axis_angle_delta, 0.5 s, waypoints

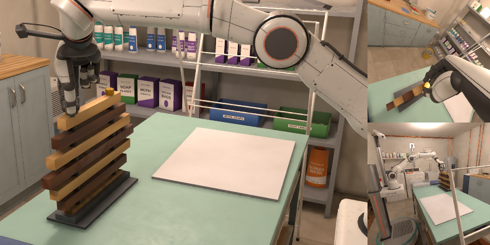R 843 30 311, 0 1 -100, 58 -81 -1, 16, tips 21 47 177, 34 85 178, 9 84 178, -14 61 80, -31 59 72. Base. Camera 220 930 664, 32 -88 -34, -94 -35 2

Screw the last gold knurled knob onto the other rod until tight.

position: 0.0 0.0 0.1; rotation: -0.08 0.12 0.99 1.1; gripper: 1.8; thumb: 0.0 -0.1 0.0; index: 0.0 0.1 0.0; middle: 0.0 0.1 0.0; ring: 0.0 0.0 0.0; little: 0.1 0.0 0.0
